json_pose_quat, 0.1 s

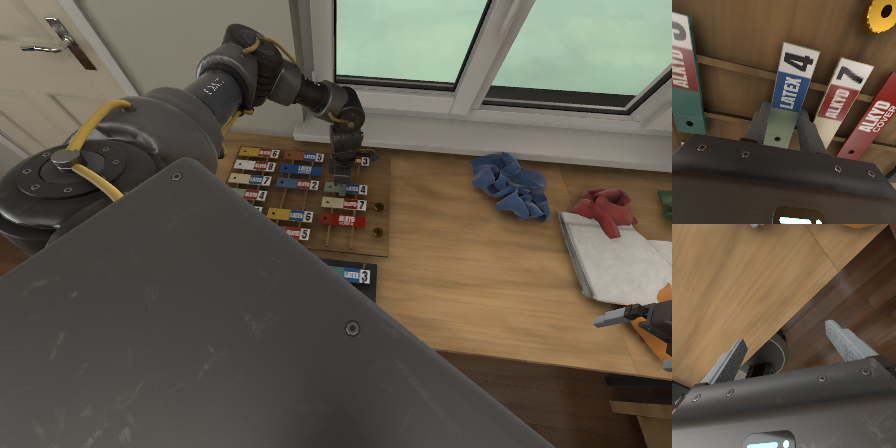R 517 -357 895, 0 0 -100, 0 -100 0, 110. L 532 373 756, 0 0 -100, -84 -55 0, 37. Head 40 60. Camera 101 43 1458, 38 32 -87, 64 -77 0
{"right": {"position": [0.517, -0.357, 0.895], "rotation": [0.000, -1.000, 0.000, 0.001], "gripper": 0.110}, "left": {"position": [0.532, 0.373, 0.756], "rotation": [0.000, -0.880, 0.475, 0.001], "gripper": 0.037}, "head": [0.697, 1.049]}

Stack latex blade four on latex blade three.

{"left": {"position": [0.528, 0.370, 0.779], "rotation": [0.001, -0.880, 0.475, 0.001], "gripper": 0.028}, "head": [0.695, 1.048]}
